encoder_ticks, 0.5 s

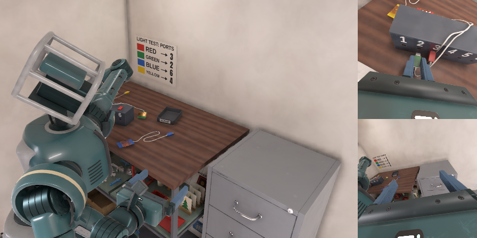R joints 24 33 31 138 -77 83 -5, 345 -204 304, 49 87 -7, 87 -49 -2, 110. L joints 134 66 71 126 124 93 -134, -82 614 52, 27 67 -69, 92 -38 0, 17. Torso joints 258. Base. Camera 371 -824 842, 1 87 -49, 100 0 3
2325,2423,2396,3618,1176,2988,1989,110,3571,2795,2855,3476,3462,3110,520,17,258,0,0,2048

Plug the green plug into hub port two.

2325,2423,2396,3617,1175,2988,1989,110,3571,2783,2868,3451,3463,3082,539,0,258,0,0,2048
